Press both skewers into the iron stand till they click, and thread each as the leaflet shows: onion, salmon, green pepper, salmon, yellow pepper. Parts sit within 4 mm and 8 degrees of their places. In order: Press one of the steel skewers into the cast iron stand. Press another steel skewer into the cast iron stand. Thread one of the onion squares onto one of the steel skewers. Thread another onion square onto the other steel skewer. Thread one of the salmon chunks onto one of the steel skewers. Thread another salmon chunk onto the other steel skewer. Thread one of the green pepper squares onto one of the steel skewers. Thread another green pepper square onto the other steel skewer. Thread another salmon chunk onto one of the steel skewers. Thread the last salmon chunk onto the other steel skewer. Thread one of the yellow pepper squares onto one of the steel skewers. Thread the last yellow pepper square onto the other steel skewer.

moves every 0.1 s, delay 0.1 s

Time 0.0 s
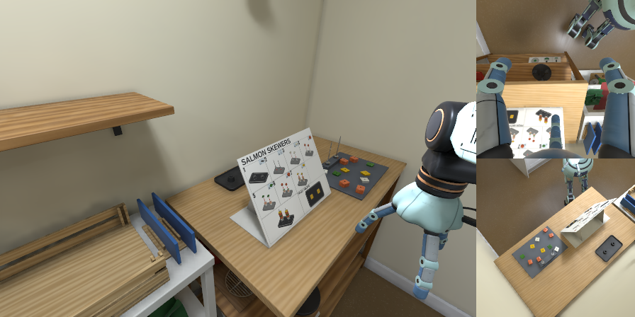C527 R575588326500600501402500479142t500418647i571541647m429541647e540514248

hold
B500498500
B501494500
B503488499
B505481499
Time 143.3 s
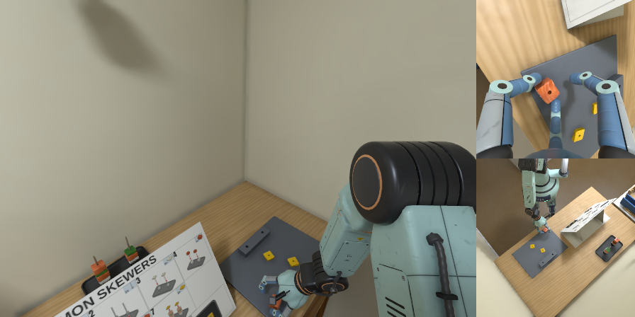C527 R521673353456586525504474597052t500466647i529517647m471517646e546537309

R500500500
hold
Rt500512500i490494500m510494500
Rt500503499i496498499m504498499
Rt500503500i497498500m503498500
Rt500501500i495497500
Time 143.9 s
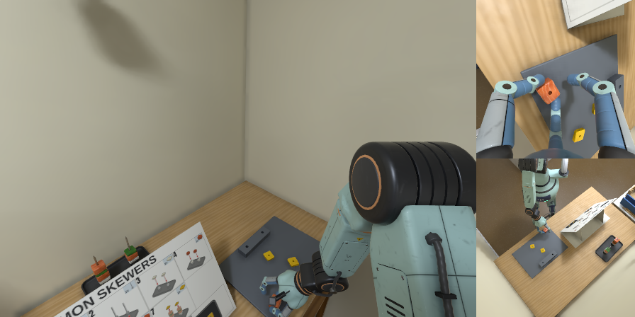C527 R521673353456586525504474597040t500472647i524514647m476515647e546537309

Rt500499500i496498500m499500500
Rt500499500i496498500
Rt500504499i497499499m504497499
Rt500508498i494496497m509495497
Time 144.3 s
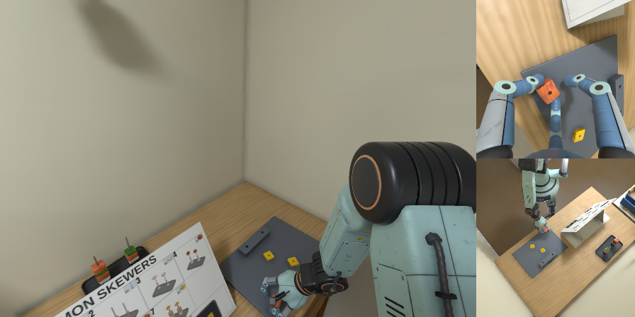C527 R521673353456586525504474597039t500470646i521512647m475515646e546537309

Rt500510497i491495495m512493496
hold
R500494500t500509497i495497498m509491496
R500483500m507490497
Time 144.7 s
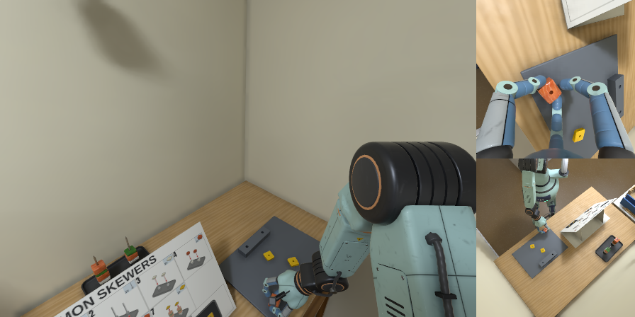C527 R521673353456586525504474597028t500474646i513508642m480515646e546537309

R496474505
R490472513
R482474524499501500500
R475478534m506489496
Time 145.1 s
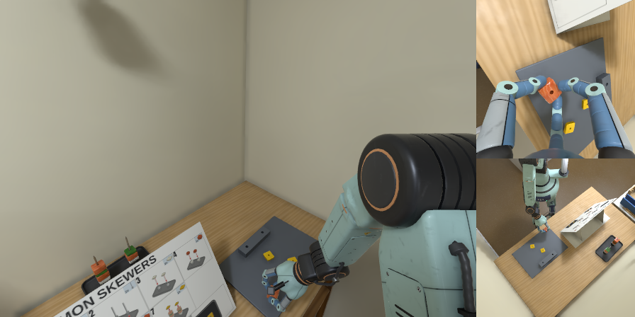C527 R518663356456586525504474597026t500475646i511506642m480515646e544531302

R471482540500501500500
R470483541501502500500
R471483540
R470483540500502500500
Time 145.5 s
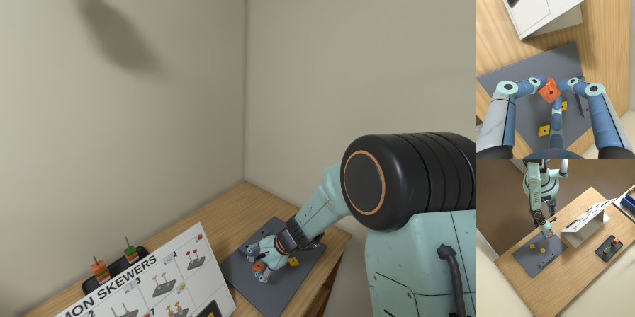C527 R507655371457587525506475597026t500475646i511506642m480514646e538532302

R470483540500503500500
R470483540m506489496
R470483540501502501500
R470483540501502501500
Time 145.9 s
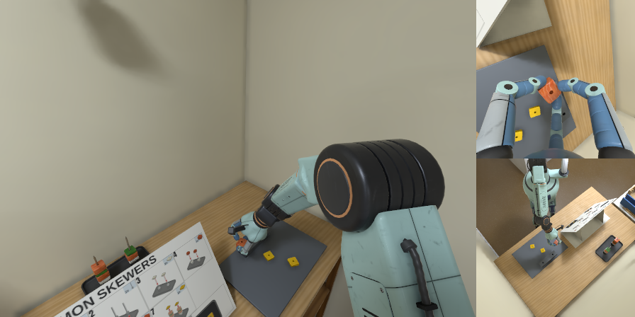C527 R494647389458587526508475597026t500475646i511506642m480514646e532537308

R470483539500502501500
R467483537500502500500
R462485530501502500500
R456486522501502501500
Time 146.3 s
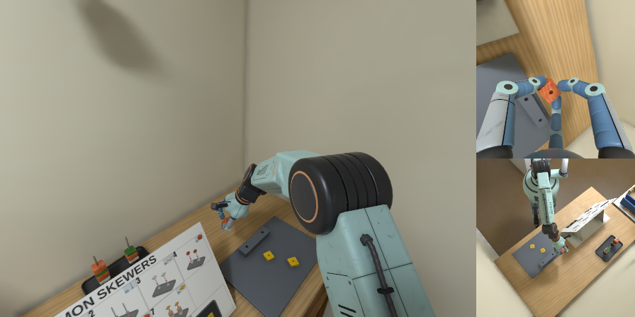C527 R480640406458587527511476596026t500475646i511506642m480514646e526545315

R453489511501502501500m506488495
R450491500501503500500
R449494490
R449496484501502501500
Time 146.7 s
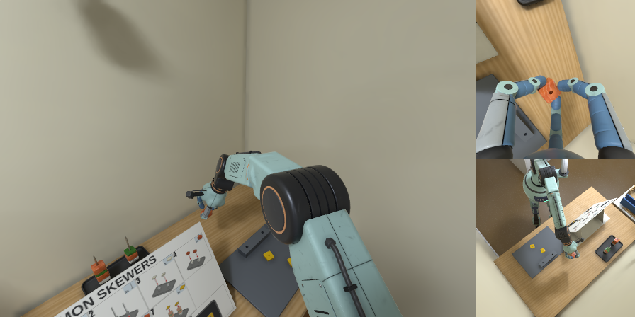C527 R460635411459587528514475596026t500474646i511506642m479513646e516552317

R451497482
R452496482500502500500
R451497481500502500500
R451497481
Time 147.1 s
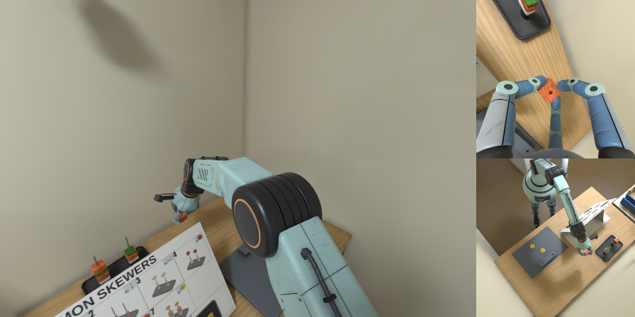C527 R438633404460587530517475595026t500474646i511506642m478513646e506554314

R450498481501501501500
R451499482501502501500
R452501482500502500500
R452503482500502500500
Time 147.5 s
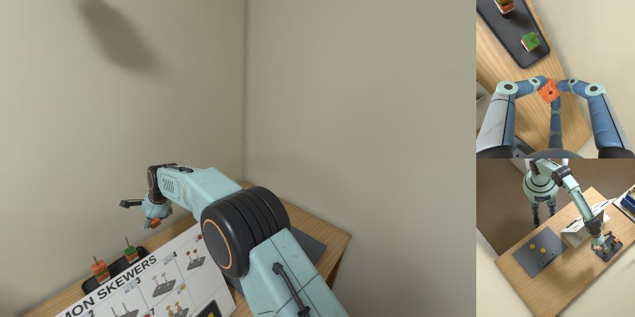C527 R416632396460586531520475595026t500474646i511506642m478513646e495559310

R457505484
R467505487
R480503492500501501500
R492501497
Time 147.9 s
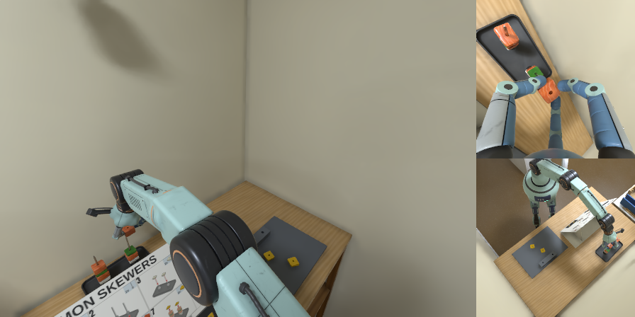C527 R398634388461586532521475594026t500474646i511506642m478513646e484569308

hold
R500500500
hold
R500503500
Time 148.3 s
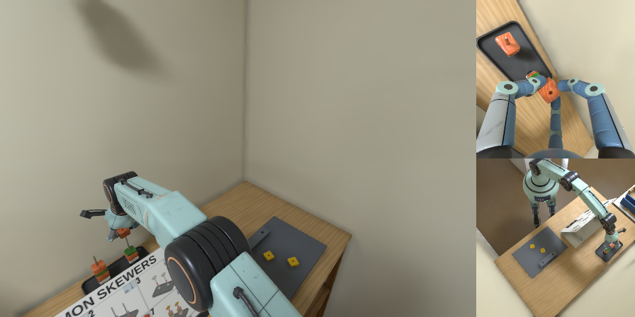C527 R396634388461586532522475594026t500474646i511506642m478513646e483571308

R501508500
R501515500
R500519500
R500525500
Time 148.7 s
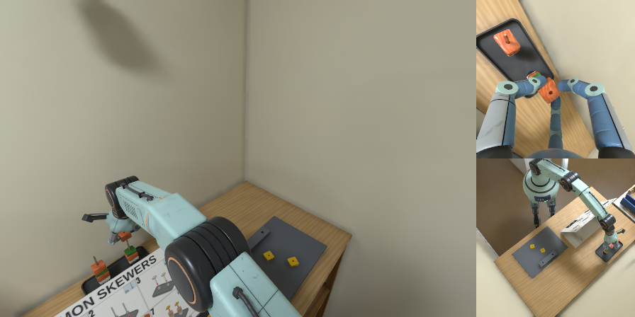C527 R396639388461586532522475594026t500474646i511506642m478513646e483572308

R500532500
R500530500
R500522500
R500512500
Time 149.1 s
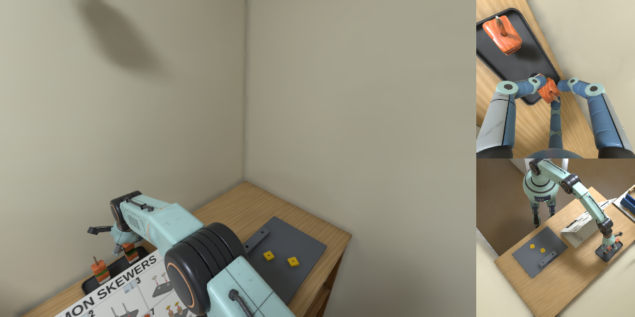C527 R396651388461586532522475594026t500474646i511506642m478513646e482576309

hold
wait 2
Rt500506498m506493497
Rt500502499m502497499
Rt500499500i501501500m499500500
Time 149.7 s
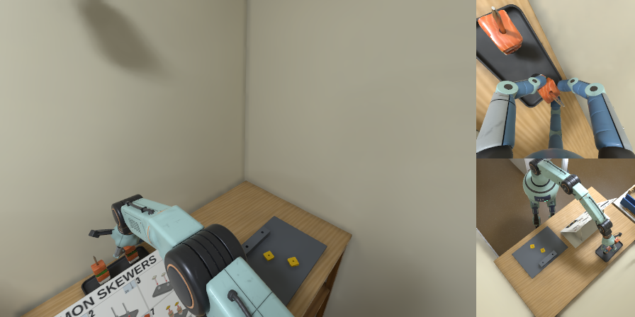C527 R396653388461586532522475594026t500474646i511506642m478513646e481577309

Rt500497500i503502500m497501500
Rt500495500i505503501m496502500
Rt500493500i512507503m494503500
Ri513507503
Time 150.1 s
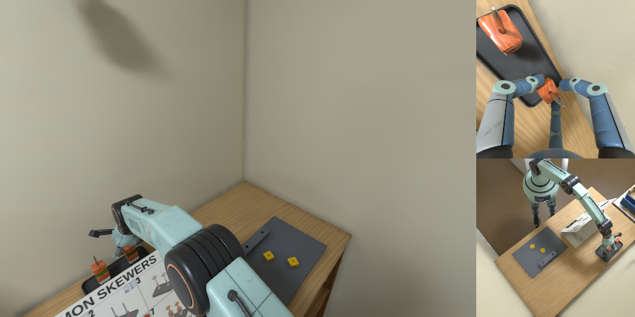C527 R396653388461586532522475594035t500470646i514508642m475515646e481577309

Rt500499500i511506503m498501500
R500498500i507504502
R500487500
R500474500500499499500
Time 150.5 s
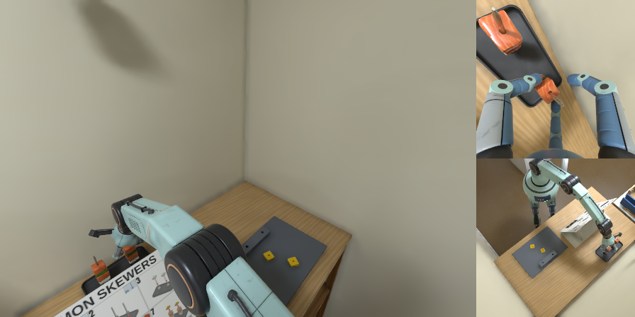C527 R396652388461586532522475594048t500467646i526515646m471517646e481577309

R503460501500496498500
R508455504499492498500i501501500
R524466511499490498500
R539483518499491498500
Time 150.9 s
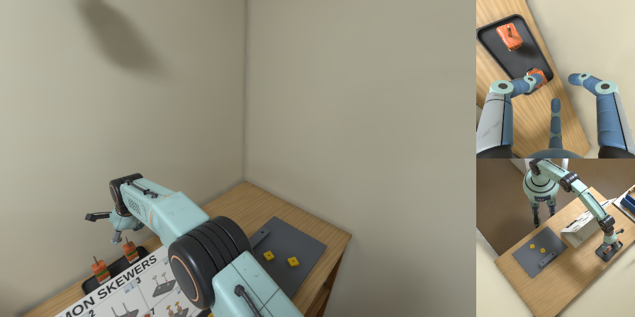C527 R399636389460587529514475596049t500467646i528516646m472517646e484572309

R548494522499491499500
R550501522499491499500
R549505522499491499500
R548506522499491498500
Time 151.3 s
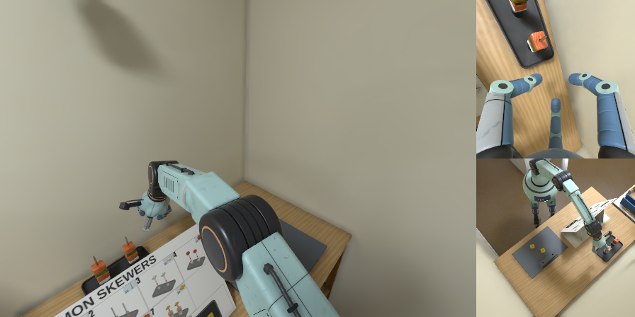C527 R419634398458588523500475597049t500467646i528517646m472517646e495565314

R549507522499492498500
R549506522499492499500
R550507521499491500500
R549508520499491500500
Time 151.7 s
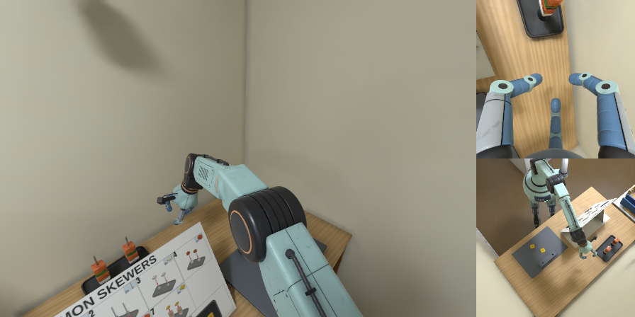C527 R441637408457589516487476596049t500467646i528517646m472517646e505565321

R549508515499491499500
R551510510499491499500
R552512503500491500500
R552513497500491500500
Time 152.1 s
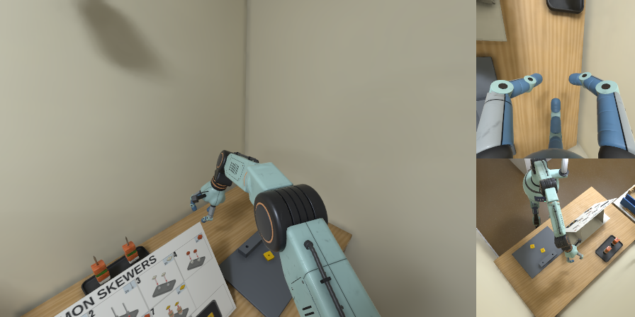C527 R463641413456589509474478594049t500467646i528517646m472517646e516567326

R551514491499491500500
R549516487499491500500
R548516485500492500500
R549516483499492500500
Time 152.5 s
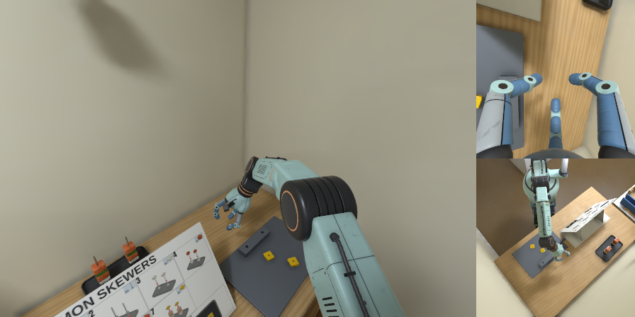C527 R485647409455589503461477589049t500467646i528517646m472517646e527562327

R548515483499491500500
R548516483499491500500
R549517483499491501500
R549516483500491501500
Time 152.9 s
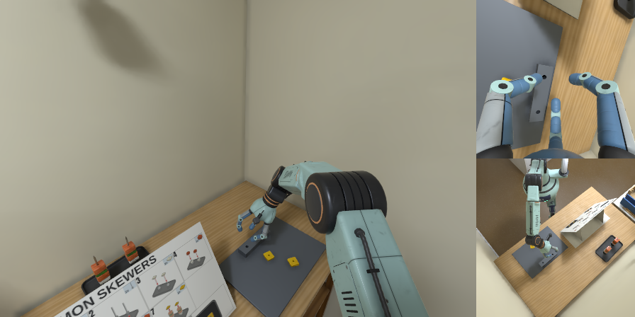C527 R506654401454589497450477584049t500467646i528517646m472517646e538558327

R549516483500491501500
R548516483499491501500
R547516484499492501500
R546516484500492501500
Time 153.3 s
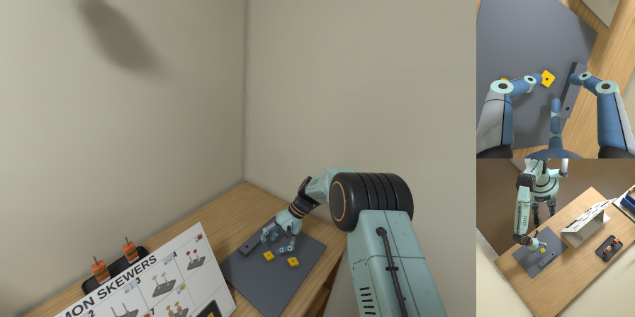C527 R528661394453587490440476576049t500467646i528517646m472517646e549559327

R539513486500493501500
R527509491499495501500
R514505495
hold
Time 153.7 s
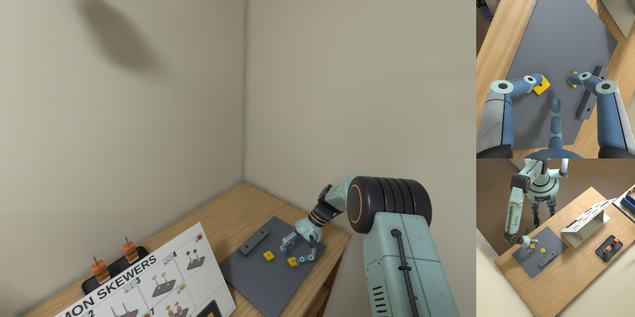C527 R543667388452586486434475571049t500467646i528517646m472517646e558562328

R500500500
hold
R500501500
R500506501500498500500
R500512501501497500500
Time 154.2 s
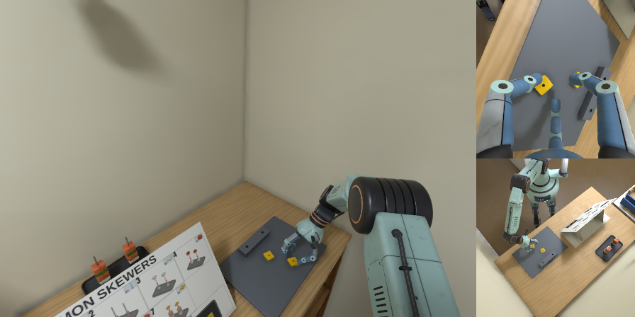C527 R543667388452587485434475571049t500467646i528517646m472517646e558563328

R500515500
R500516500
R500512500
R500508500
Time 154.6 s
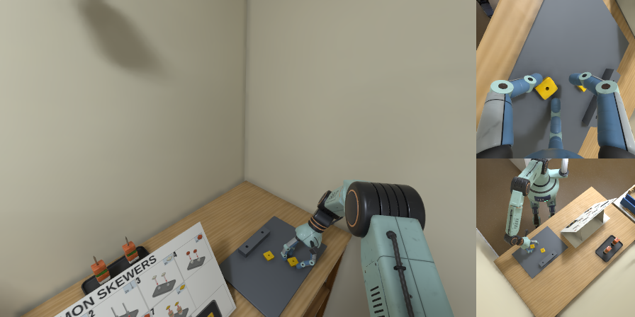C527 R543674388452587485432475569049t500467646i528517646m472517646e559567330

hold
Rt500499501
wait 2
R500502501500500500500t500510501i491494501m509494501
hold
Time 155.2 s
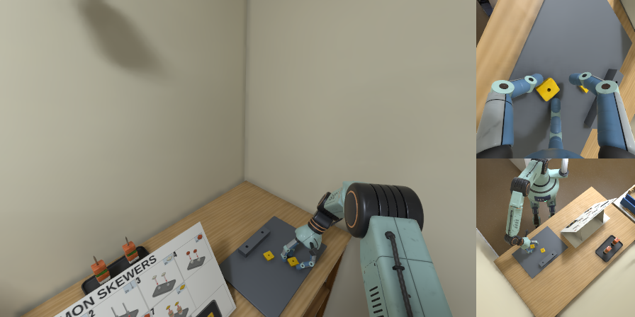C527 R543675388453587485432475569048t500469646i528516646m472517646e559568331

Rt500502500i499499500m501499500
R499501500t500502498i496498497m504497497
Rt500504498i495497497m506495497
Ri495497498m506495498
